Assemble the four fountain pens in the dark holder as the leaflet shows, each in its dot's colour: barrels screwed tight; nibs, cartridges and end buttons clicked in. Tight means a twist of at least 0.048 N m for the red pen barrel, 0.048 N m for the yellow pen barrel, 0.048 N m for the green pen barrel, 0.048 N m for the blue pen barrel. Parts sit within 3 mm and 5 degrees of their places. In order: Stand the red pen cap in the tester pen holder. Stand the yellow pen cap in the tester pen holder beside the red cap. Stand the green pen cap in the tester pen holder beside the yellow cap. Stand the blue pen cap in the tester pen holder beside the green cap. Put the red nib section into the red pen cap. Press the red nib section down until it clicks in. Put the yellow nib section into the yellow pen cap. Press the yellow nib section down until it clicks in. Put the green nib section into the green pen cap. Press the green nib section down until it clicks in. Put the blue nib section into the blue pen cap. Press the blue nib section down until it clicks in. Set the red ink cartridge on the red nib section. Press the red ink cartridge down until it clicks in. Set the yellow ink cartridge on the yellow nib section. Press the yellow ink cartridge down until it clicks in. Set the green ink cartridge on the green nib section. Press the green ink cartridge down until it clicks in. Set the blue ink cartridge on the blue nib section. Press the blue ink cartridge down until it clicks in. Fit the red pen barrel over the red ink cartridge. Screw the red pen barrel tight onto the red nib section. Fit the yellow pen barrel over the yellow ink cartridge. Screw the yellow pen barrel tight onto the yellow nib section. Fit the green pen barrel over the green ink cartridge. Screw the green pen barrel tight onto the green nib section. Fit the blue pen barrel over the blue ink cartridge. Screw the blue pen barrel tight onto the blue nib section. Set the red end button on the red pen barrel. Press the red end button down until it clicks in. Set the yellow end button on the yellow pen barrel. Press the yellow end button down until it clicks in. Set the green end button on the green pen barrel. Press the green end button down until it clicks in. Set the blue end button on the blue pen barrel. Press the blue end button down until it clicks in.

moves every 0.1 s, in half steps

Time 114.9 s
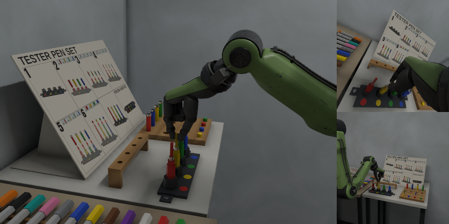C518 R511562405492600502416493554000t515539625i516557626m507544565r490542558e601546378

R500496500501500501500t500497500i499503500
R501484499505496506500t500496500i499504500
R503476497511492512500t500492500i499507500m500500502r500499502
R512476492512488516500i499505500m500498504r500499505
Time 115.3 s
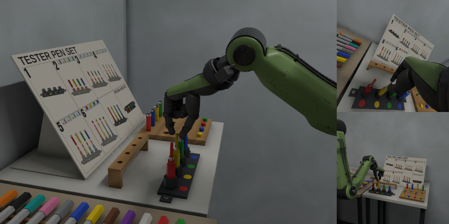C518 R511559405488599505415487552004t515534625i515561626m507544565r490541558e603546378

R520486489512488516500m500500507r500499506
R520498489511490515500r500499505
R514508492510490510500r500500503
R507514496505494506500m499500502r500500502
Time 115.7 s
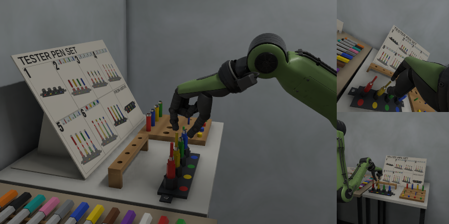C518 R514557403478597511413475543010t515529625i515565626m507543572r490540565e613545377

R501514499m499500502
R500512500
R501514499
R504520499i500499499m500500501
